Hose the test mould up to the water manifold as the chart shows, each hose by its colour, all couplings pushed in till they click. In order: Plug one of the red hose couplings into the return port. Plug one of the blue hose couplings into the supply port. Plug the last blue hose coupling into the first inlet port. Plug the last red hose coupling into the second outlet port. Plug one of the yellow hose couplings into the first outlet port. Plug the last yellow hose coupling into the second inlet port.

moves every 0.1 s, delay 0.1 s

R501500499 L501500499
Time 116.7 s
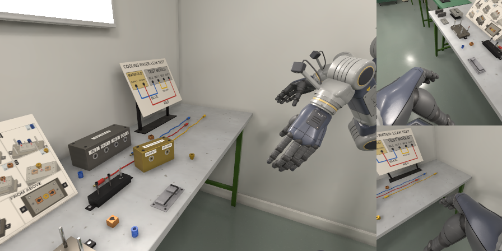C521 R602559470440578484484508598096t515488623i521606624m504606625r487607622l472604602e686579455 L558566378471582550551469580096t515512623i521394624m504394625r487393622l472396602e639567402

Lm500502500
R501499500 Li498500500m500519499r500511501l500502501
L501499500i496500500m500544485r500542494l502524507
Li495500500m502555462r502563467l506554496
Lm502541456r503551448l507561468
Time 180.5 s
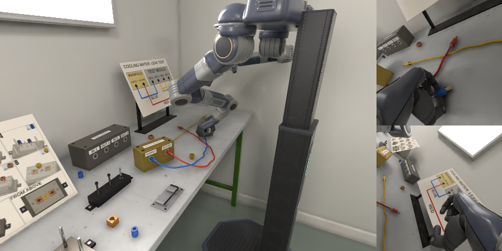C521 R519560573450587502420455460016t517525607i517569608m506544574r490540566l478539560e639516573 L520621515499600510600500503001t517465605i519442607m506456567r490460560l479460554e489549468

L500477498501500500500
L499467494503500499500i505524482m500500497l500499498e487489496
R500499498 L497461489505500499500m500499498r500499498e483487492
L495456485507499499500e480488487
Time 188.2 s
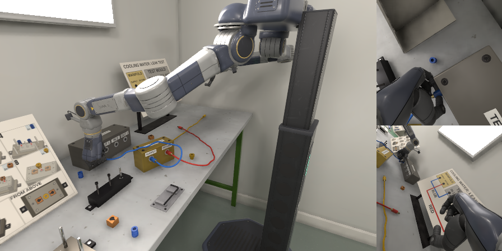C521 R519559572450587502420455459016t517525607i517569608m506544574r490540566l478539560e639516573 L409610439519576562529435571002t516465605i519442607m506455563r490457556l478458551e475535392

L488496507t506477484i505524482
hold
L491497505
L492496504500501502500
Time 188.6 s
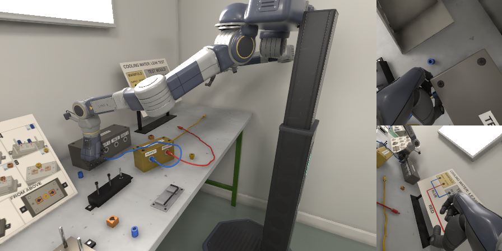C521 R519559572450587502420455459016t517525607i517569608m506544574r490540566l478539560e639516573 L407610440518576562528435571002t514465605i519442607m506455563r490457556l478458551e474535394

hold
L493497504
L497498502
L501499500
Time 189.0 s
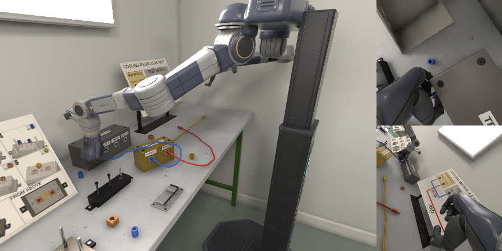C521 R519559572450587502420455459016t517525607i517569608m506544574r490540566l478539560e639516573 L407610440518577562528436571001t514464605i518441608m506455563r490457556l478458551e474535394

L503499499e502497494
L504499499
L502499500
L500499501
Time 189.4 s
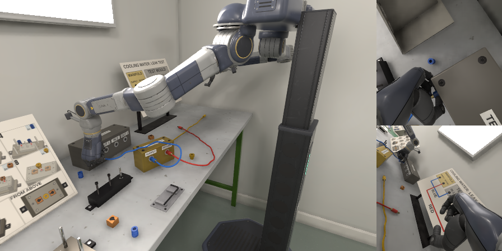C521 R518560573451587502420456460016t517525607i517569608m506544574r490540566l478539560e639516573 L408610439517576562530436571002t516465605i519442608m506455563r490457556l478458551e475534391

hold
hold
hold
R501499502 Lt504482490i504520488
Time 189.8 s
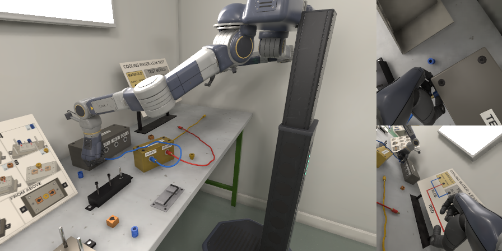C521 R518559572451587502420455459016t517525607i517569608m506544574r490540566l478539560e639516573 L408610440518576562530436571002t516465605i519442608m506455563r490457556l478458551e475534392

R501499504 L500497499t501493497i501508497
R501500504 L500488495t500501500i501500500
R502500504 L502478491t500502499i500499499
R502499505 L505466489500500501500t500504500i500499498
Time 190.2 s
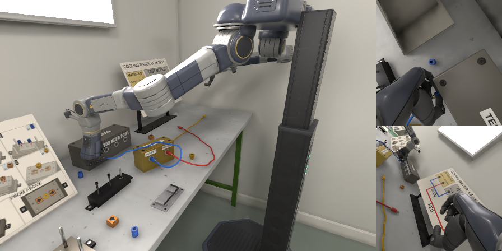C521 R518560574451587502420456460016t517525607i517569608m506544574r490540566l478539560e639516573 L407609439518576562530436571003t516465606i518439610m506455563r490457556l478458551e475534391

R503499505 L511460494500501502500t500507500i499494499m500501502r500501501l500501501
R503500505 L518462510499502505500t501508501i499491500m500501505r500501502e507485482
R502500506 L525468527498503507500m500500506r500502506l501502505e505487487
R501500507 L529477537498503508500i499497500m500500506r500501504l501501504e503493493
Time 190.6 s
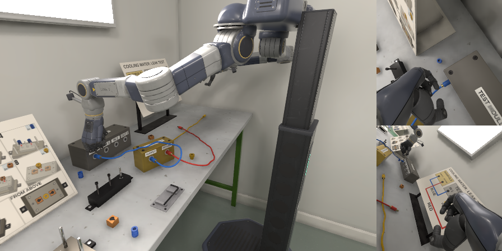C521 R519559576451587502420455459016t517525607i517569608m506544574r490540566l478539560e639517572 L413591440514578561535439571014t516473606i518433608m506456566r490458557l478459552e479528382

R501500508 L531484541498503508500m500500506r500503504l501501506e499498500
R501499508 L532490543498503508500m500501505r500502503e495500506
R501499507 L533493543498503508500r500501503l500501504e491501511
R502499507 L534497543498503508500l500500502e488503517
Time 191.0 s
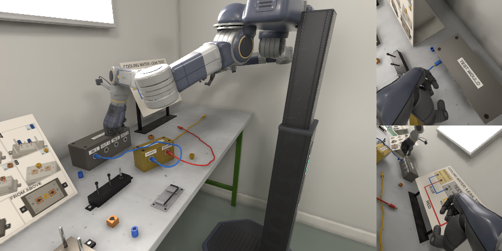C521 R519559580450587502420455460016t517525607i517569608m506544574r490540566l478539560e638518573 L426585458506582557545446571016t517475606i517431608m506456573r490461563l479461558e479526381

R502499508 L533498544497503509500m500500501r500500502e484503523
R501500509 L533499544497503509500r500499502e482504529
R501500508 L533500544497503508500e481505535
R502499509 L532499543498503508500e481504541
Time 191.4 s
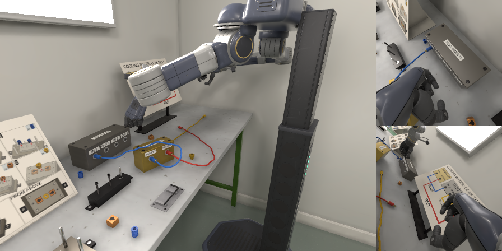C521 R519560584451587502420455459016t517525607i517569608m506544574r490540566l478539560e637519573 L440584477498584554555456571016t517475606i517431608m506456574r490460565l478461560e472527391

R502499508 L532499543497504508500e482505547
R502500507 L533500543497504508500e485506553
R501499507 L533500543497503508500e489505558
R501499507 L533500543497503508500e494504561
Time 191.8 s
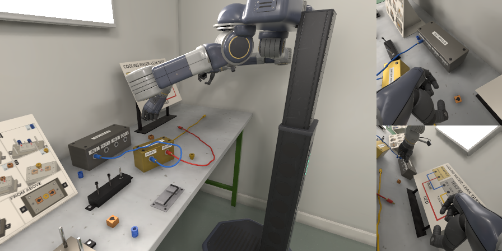C521 R520560588451587502420455460016t517525607i517569608m506544574r490540566l478539560e637519573 L454584496490586550564467570016t517475606i517431608m506456574r490460566l478461560e465529411

R501499507 L533500543497503508500e499504563
R501499506 L532502543495503507500e505503565
R501499505 L532506543494504506500e512503564
R501499504 L531512542492505504500e519503562
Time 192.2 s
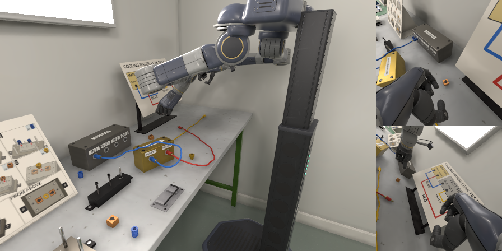C521 R520559591450587502420455460016t517525607i517569608m506544574r490540566l478539560e636520574 L468585516482588545570480568016t517475606i517431608m506456574r490460566l478461560e464531439

R501500504 L529518539490505502500e525503559
R501499504 L525526535487505499500e528504551
R501499504 L521533530485505496500e531505545
R501499503 L516535523485505495500e532506538
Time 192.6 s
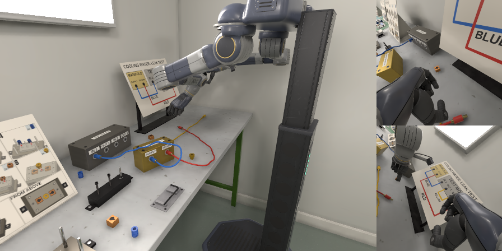C521 R520560594450587502420455460016t517525607i517569608m506544574r490540566l478539560e635520574 L479594531482593532575491566016t517475606i517431608m506456574r490460566l478461560e475533465

R500499502 L512533518486505494500e532506531
R500499502 L509528514489504494500e529505525
R501499502 L506521510492503495500
L503511505
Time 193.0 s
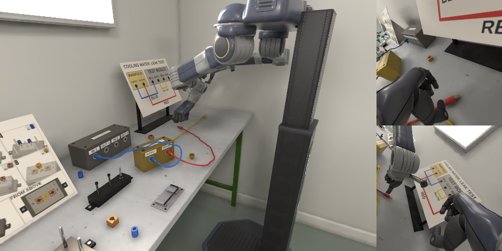C521 R521560596450587502420455460016t517525607i517569608m506544574r490540566l478539560e634520575 L486610540493599511579499561016t517475606i517431608m506456574r490460566l478461560e489535480

L501503501499500499500
L500499498500500500500
hold
hold
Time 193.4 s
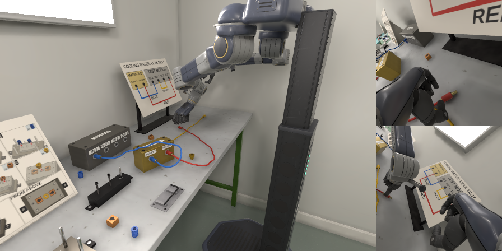C521 R521560596450587502420455460016t517525607i517569608m506544574r490540566l478539560e634520575 L487612541495600508580500561016t517475606i517431608m506456574r490460566l478461560e493536482

R500499499
hold
hold
L500499498
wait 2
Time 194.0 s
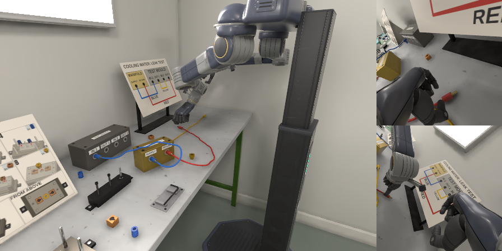C521 R521560596450587502420455460016t517525607i517569608m506544574r490540566l478539560e634520575 L486611541494600508580500561016t517475606i517431608m506456574r490460566l478461560e493536482

hold
L501511499t501495500i501505500
L502522499500500501500
L502522499i501505500
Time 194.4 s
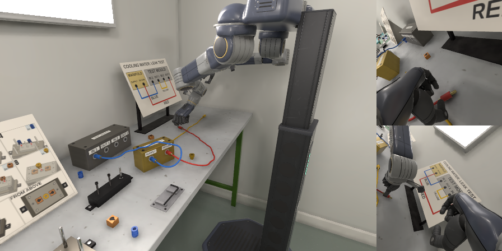C521 R521560596450587502420455460016t517525607i517569608m506544574r490540566l478539560e634520575 L487615541494600508580500561012t517473606i518434608m506456574r490460566l478461560e494537482

L501517499i500505500
L500509499501499500500t500499500i500505500
L500503498t500498500i500505500
Lt500497500i501505500
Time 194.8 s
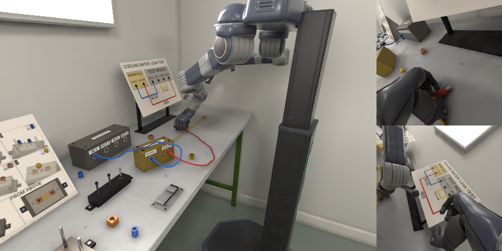C521 R521560596450587502420455460016t517525607i517569608m506544574r490540566l478539560e634520575 L487621541493599508579500561006t517469606i518440608m506456574r490460566l478461560e498540483

Lt500501500i500501500
Lt501491496i502509495m500500498r500500499l501500499
Lt502481489i503517488m500500497r500500497l501500497
Lt503474484i505522483m500500497
